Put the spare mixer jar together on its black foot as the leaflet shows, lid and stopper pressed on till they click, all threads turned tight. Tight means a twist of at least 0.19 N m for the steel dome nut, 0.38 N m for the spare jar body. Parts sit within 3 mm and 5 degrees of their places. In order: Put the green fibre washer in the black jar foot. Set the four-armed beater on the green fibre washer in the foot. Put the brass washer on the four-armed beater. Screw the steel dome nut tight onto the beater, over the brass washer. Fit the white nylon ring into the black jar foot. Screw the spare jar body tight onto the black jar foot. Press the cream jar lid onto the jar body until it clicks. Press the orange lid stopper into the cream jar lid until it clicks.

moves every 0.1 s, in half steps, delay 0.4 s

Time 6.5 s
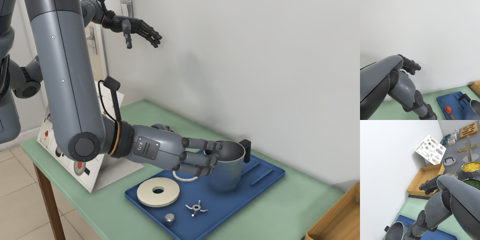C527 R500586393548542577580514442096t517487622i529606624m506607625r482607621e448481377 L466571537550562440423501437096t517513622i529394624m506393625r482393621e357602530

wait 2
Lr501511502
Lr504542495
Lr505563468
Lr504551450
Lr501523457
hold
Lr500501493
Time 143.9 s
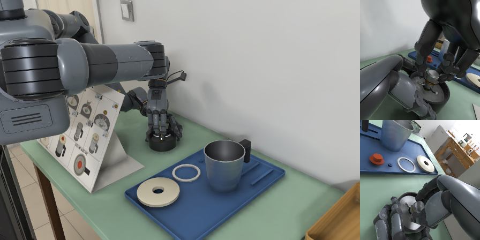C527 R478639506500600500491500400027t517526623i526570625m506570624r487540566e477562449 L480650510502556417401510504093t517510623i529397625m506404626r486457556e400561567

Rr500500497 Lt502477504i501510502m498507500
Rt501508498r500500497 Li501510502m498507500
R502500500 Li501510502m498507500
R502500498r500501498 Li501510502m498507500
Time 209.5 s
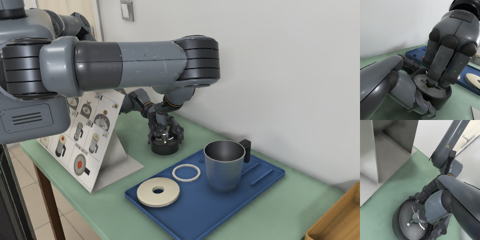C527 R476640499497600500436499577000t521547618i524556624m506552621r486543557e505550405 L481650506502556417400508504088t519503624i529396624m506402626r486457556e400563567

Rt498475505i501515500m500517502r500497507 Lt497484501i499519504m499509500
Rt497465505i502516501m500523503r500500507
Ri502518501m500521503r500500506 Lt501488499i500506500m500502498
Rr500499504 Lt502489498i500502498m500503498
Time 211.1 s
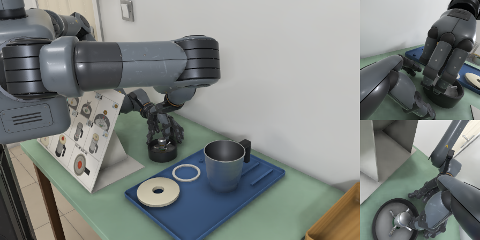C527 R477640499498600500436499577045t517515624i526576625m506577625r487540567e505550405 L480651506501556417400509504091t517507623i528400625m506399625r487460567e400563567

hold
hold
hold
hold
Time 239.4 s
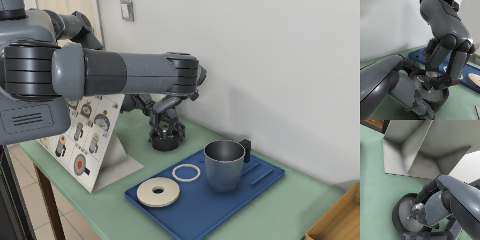C527 R481640504499600500400499497015t519531623i525560624m506564624r486543556e496563427 L482650510501556417401509505092t515508623i529398624m506401626r487460561e401562567

R498500502500518500500
R498500502500524500500 Lt505476504r500499499
R498500502500528500500m500476488
R498500502500528500500
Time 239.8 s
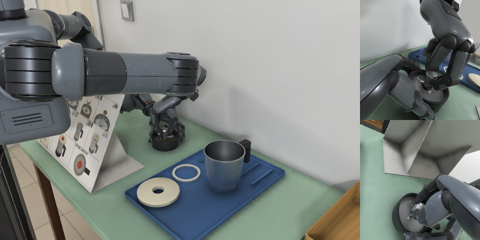C527 R481640504499600500400499497015t518531623i525560624m506565624r486543556e496563427 L482650510501556417401509505092t514508623i529398624m506402626r487460559e401562567

R500500502502528500500t505538481i499488495
R500500504502528500500e512488479
R500500504500528498500
R500500504500530498500t509539481i499490496
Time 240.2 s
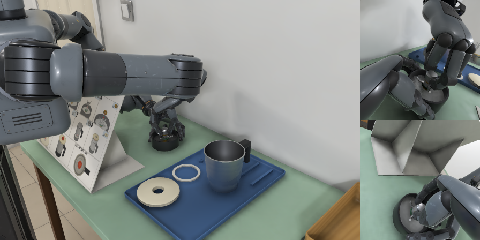C527 R480640504499600499401499513015t515530622i525558623m506565624r486543556e498563423 L482650510501556417401509505092t515509623i529398624m506402626r487458557e401562567

R500500504502530500500 Lt506475504m499506500r500499499
R502500504502524500500
R503502506500516500500i500497499m500473486
R503502506500512500500
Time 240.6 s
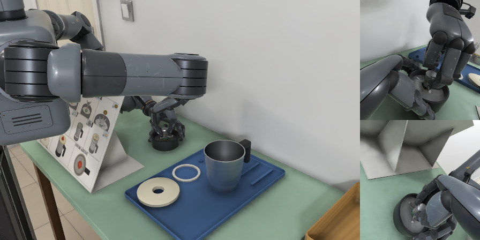C527 R480640504499600499406500533015t511530622i524557623m506566625r486543556e500561417 L482650510501557418401509505093t515509623i529398624m506401626r487458557e401562567

R509500507500510498500t503525486i499486494m500481492 Lt502480503i498519504m499509500
R512498503500510498500t503515492i498480492 Lt499482502m499511500
R510498499500512498500t503515492i498479492 L492500495500500498500i498523504m499511500
R510500497500518498500t503516491i498478491m500487494
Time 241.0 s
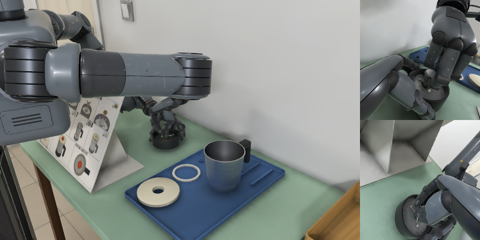C527 R479640503499600499412499547001t518539620i524550620m506564624r486543556e502560413 L482650510502556417401509505092t516507624i529397624m506401626r486457556e401562567

R512502497500524498500t503518490m500486493
R512502497500528498500i498477490 Lt500481503i498520504
R512502497500528498500t504519489m500485492e505478486
R510502497500520498500t504519488i498476489e505478492 Lt499482503i498522504
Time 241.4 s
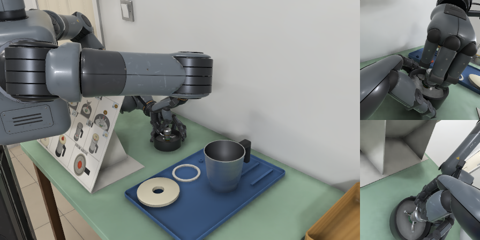C527 R478640505498600499415499553000t518553615i524558624m506551621r486543556e502559413 L483650509501556417400509504092t519505624i529394623m506399625r486457556e401562567

Rm500484491
Rt504520487
Ri498476489
R506502497500502500500i498475489 L500500500500500500500t500482502i499520502m500508500
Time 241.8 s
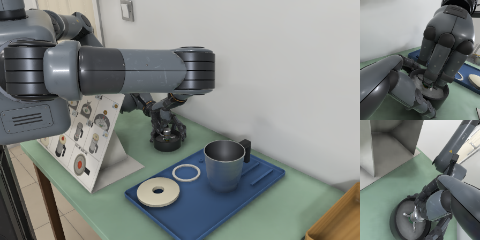C527 R478640505499600500427499569000t518553616i524557625m506551622r486543556e504555410 L483650509502556417400509504092t518505624i529395623m506399625r486457556e401562567

hold
Rt504521487m500487492
Ri498475488
Lt500480503i499518503m500505501
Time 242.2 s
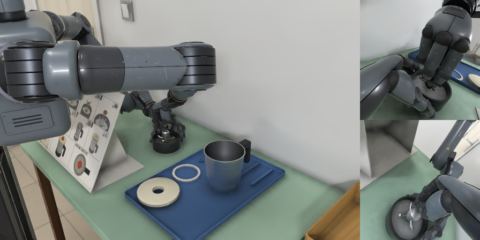C527 R479640505499600500430499571000t518553617i524557625m506547621r486543556e504554410 L482650509502556417400509504087t517504624i529398624m506403625r486457556e401563567

Rt504522486i498474488m500487492 Lt500490502i499509502m500503501
Lt501500500i500501500m500500499
Lt500501500i500499500m500499500
Rm500487491 Lt500502500i500499500m500499500
Rt505523486 Lt500502499i500499500m500498500
Lt500503499i500499500m500498500
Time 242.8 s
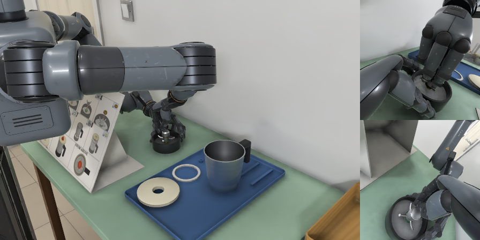C527 R479640505499600500430499572000t518553617i524557625m506547621r486543556e504554409 L483650509502556417400509504087t517505624i529399624m506403626r486457556e401563567

Ri498474488 L500500500t500505499i500496499m500492500r500502504
Rt505523485m500487491 Lt500505499r500503506
R502504498i498473487 Li500499500m500495499r500502508
Lt500502499m500498499
